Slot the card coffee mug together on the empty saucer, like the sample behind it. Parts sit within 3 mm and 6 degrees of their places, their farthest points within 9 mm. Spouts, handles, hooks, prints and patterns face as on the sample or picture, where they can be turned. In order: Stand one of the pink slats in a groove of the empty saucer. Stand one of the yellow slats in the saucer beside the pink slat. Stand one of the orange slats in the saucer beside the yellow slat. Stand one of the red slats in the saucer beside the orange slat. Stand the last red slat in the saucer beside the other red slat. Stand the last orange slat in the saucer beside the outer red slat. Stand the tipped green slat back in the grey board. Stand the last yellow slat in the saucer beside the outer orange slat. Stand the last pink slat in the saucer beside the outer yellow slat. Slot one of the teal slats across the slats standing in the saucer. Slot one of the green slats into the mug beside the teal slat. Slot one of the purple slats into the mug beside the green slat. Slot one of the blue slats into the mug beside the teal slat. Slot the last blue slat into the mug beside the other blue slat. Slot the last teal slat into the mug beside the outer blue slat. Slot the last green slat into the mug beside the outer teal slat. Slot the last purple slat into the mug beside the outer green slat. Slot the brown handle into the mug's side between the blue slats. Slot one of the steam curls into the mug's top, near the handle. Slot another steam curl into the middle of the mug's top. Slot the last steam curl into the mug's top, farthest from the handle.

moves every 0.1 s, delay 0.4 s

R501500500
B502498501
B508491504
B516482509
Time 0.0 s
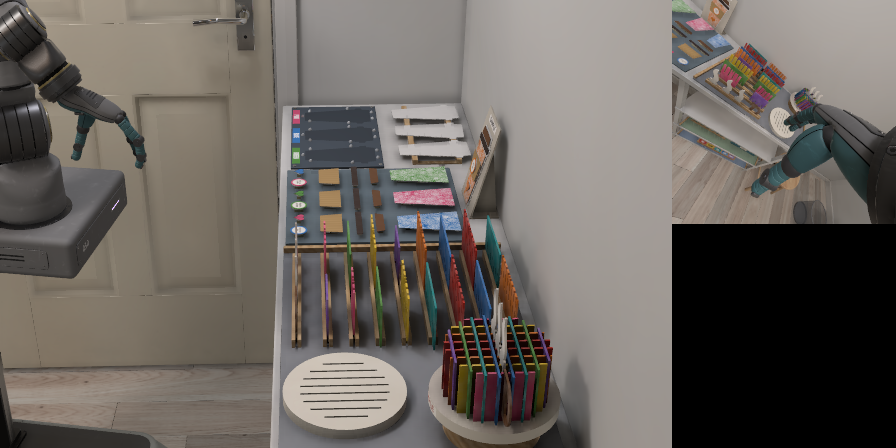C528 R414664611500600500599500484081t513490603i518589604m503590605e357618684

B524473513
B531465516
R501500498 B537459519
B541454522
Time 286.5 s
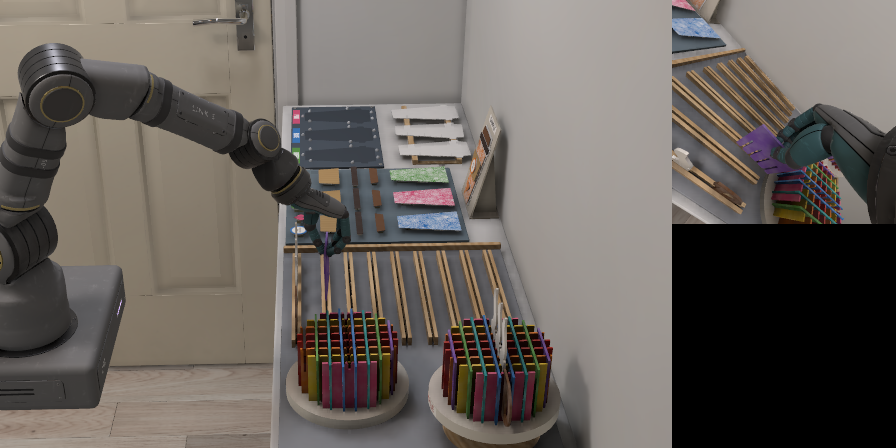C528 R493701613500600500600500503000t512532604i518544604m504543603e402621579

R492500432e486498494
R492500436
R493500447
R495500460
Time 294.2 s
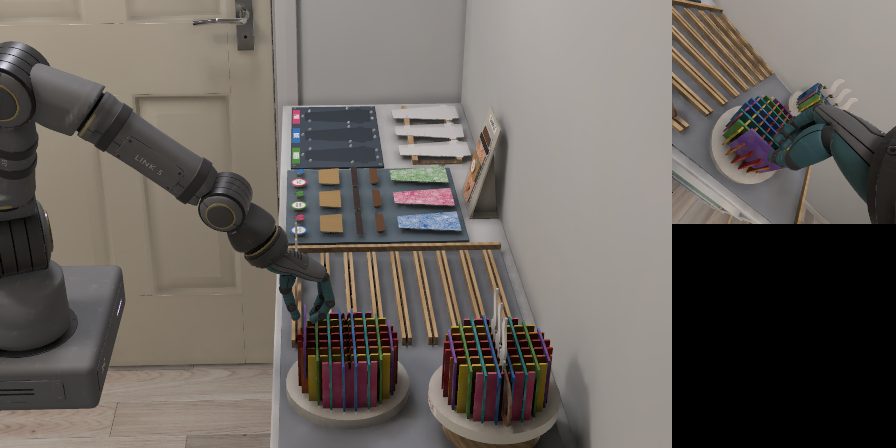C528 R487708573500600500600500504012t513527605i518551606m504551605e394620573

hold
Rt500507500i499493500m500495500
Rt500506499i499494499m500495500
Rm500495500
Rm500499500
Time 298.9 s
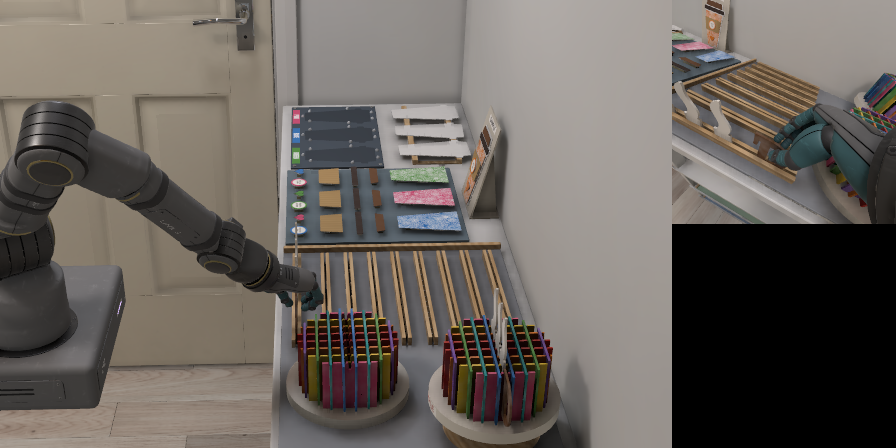C528 R482729612498588547600501503012t512527605i518551605m504552605e411633555

hold
Rt500502500
Rt500502500i499497499m500498499
Rt500504499i499496498m500497498
Rt500505498i499495498m500496497
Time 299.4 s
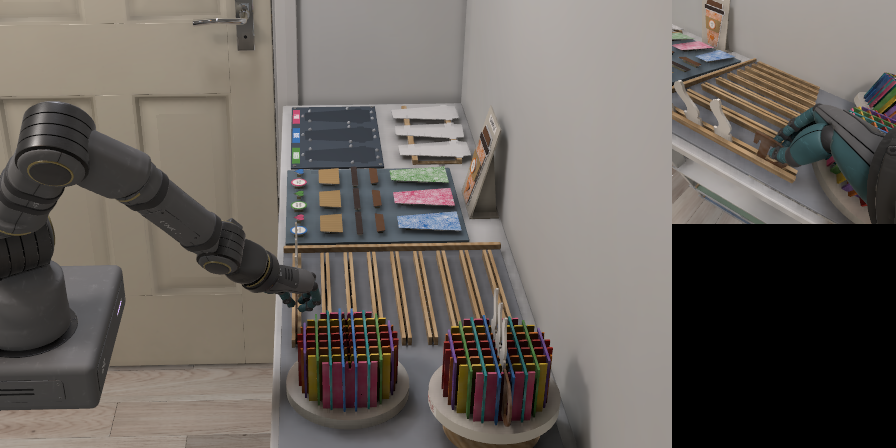C528 R482729612498589547600501503001t513532605i518545605m504545605e411633555

Rt500506497i500495498m500496497
Rt500507496i500495498m500496497
Rt500509496
hold
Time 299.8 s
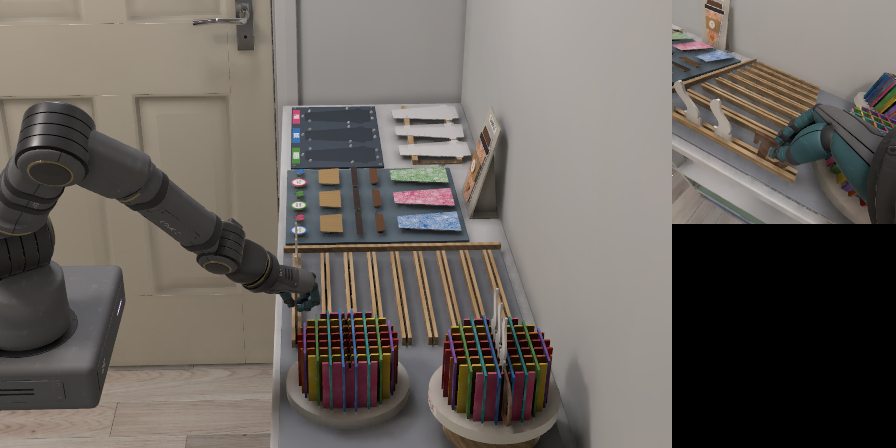C528 R482729612498589547600501503000t513532605i517544604m503544604e411633555

hold
R501489499
R501477499
R501460500
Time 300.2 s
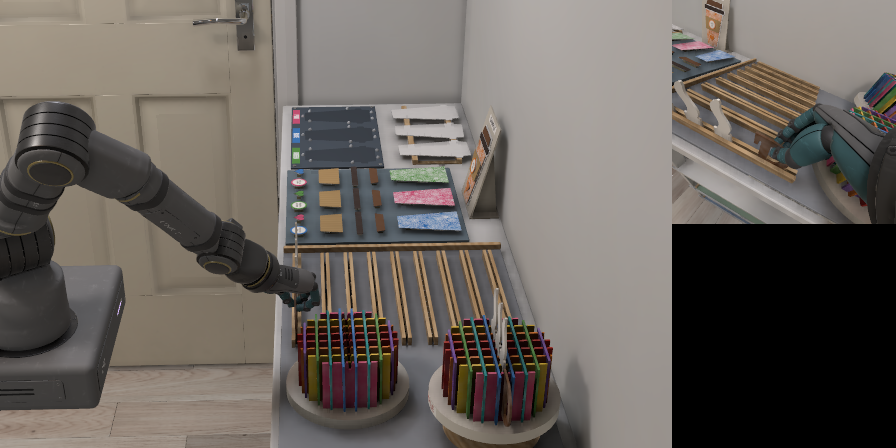C528 R482729612498589547600501503000t512532604i517543604m503543603e411633555

R500447499
R502437497
R506436491
R515450475
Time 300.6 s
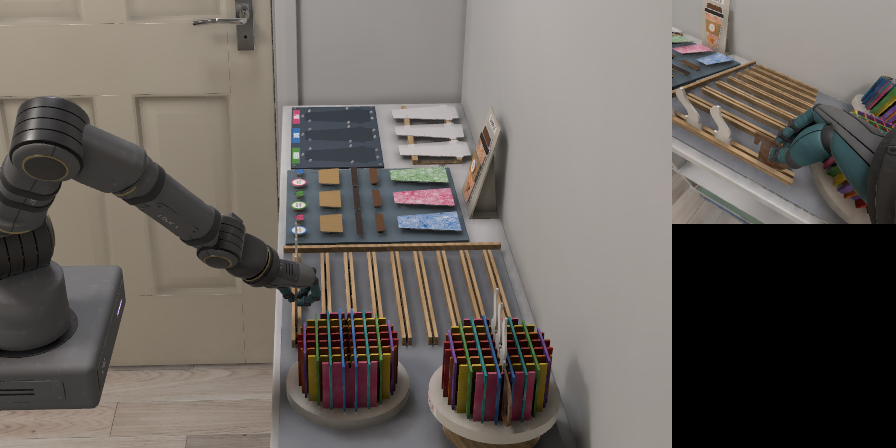C528 R482723612498589546600500503000t512532604i517543604m503543603e407630557

R524468457499499500500
R527485441
R526495431
R523500427499500500500
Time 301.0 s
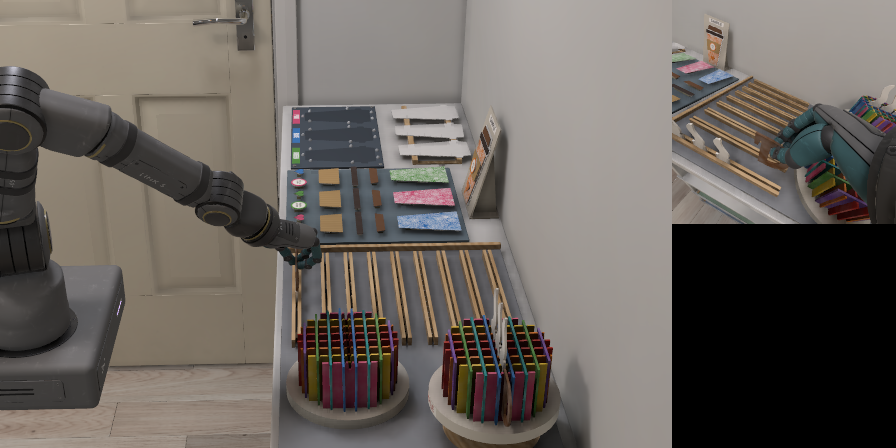C528 R485703608498589546600500502000t512532604i517543604m503543603e395623562

R522502426
R521503426498500500500
R521503426
R520503428
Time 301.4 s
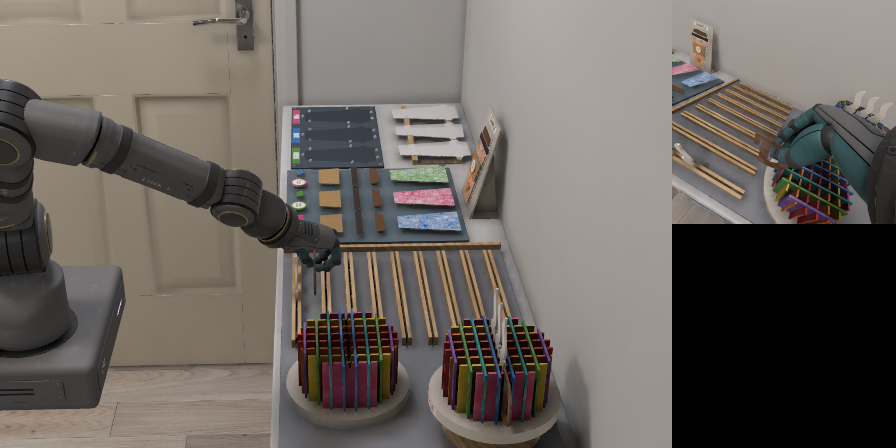C528 R492700590498589546600500503000t512532604i517543604m503543603e396628553

R519503432
R516502444499500500500
R512502458
R507501474
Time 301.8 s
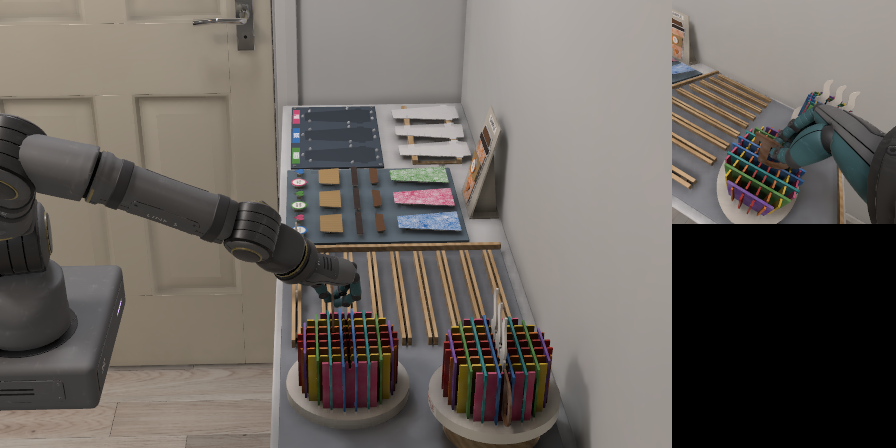C528 R499701567498590545600500503000t512532604i517543604m503543603e399635544

hold
hold
hold
hold
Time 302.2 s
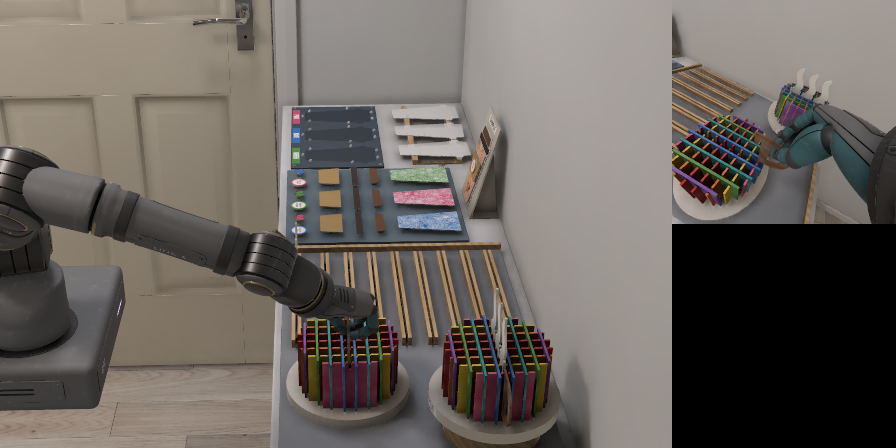C528 R503702552498590544600500504000t512532604i517543604m503543603e403641539

R501507502501499500500
R501515503502497501500
R501525504
R501530503502498501500
R501529504
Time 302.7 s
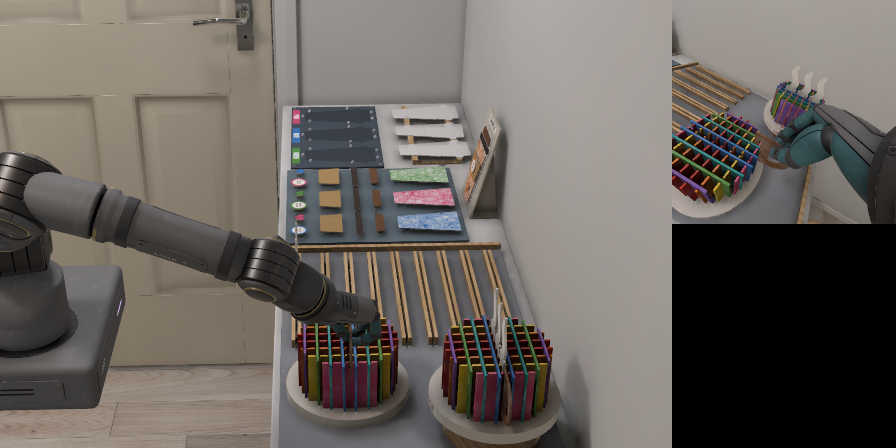C528 R503702550498590544600500503000t512532604i517543604m503543603e403642539

R501524505
R500516504
hold
hold
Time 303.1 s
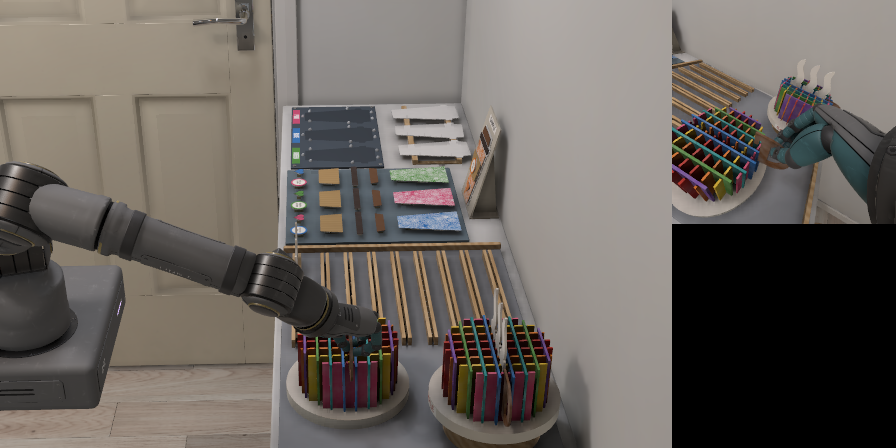C528 R504710551496589546600501506000t512532604i517543604m503543603e406646536

hold
hold
hold
R500500501
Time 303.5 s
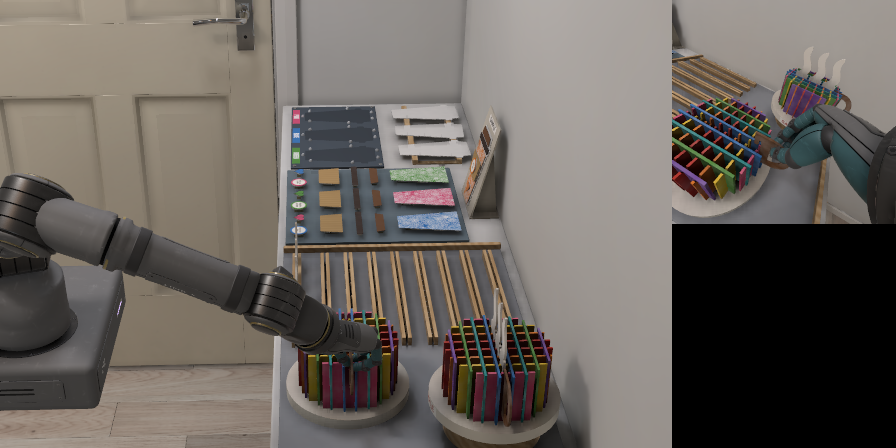C528 R504714552496589546600501506000t512532604i517543604m503543603e406648536

R500501501
R500506501
R500511501e501508495
R500516501
R501518501
R501519500501500500500
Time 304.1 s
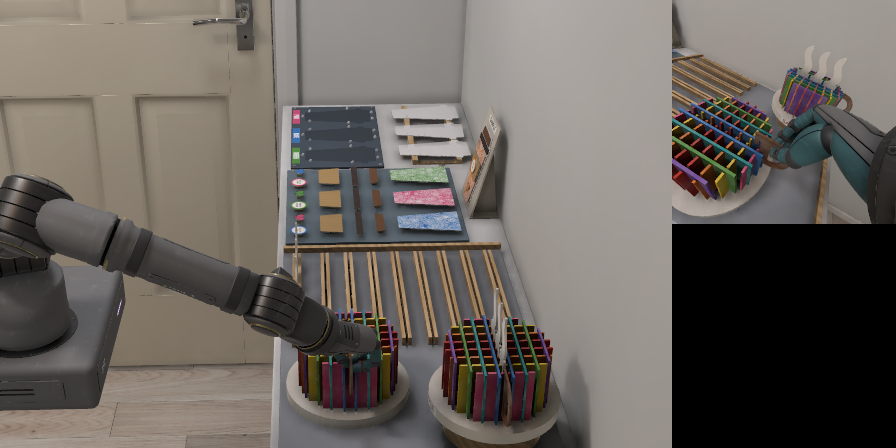C528 R503715553496589546600501506000t512532604i517543604m503543602e406648536

R500518499502500500500
R500513499
Rt499502501i500501501m501501503
Rt499504501i500502501
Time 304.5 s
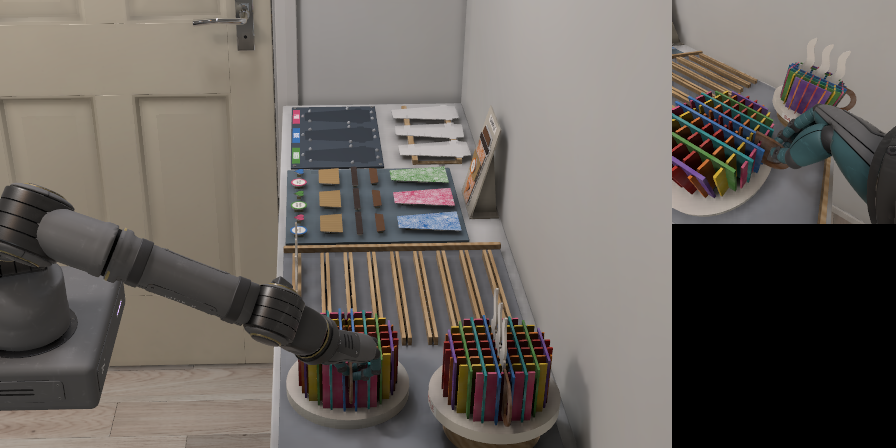C528 R504719553496589546600501506000t512532604i517543604m503543602e407651534

Rt500506501m502501503
Rt501507500
Rt501507499i500498499m500499499
Rt501505498
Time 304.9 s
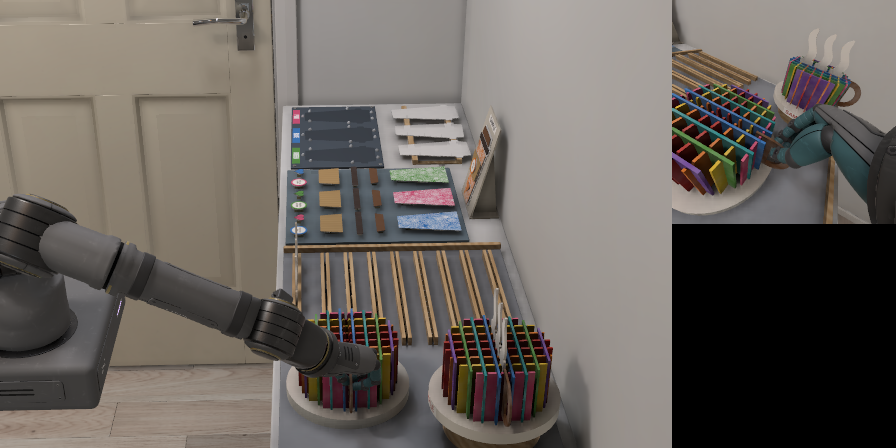C528 R503722552496588548600501506001t512531605i518545605m504545605e407653533

Rt500501499i500499499m500499499
Rt500498500i500501500m500500501
Rt500498500i500502500m500501500
Rt500497500i500502500m500502500
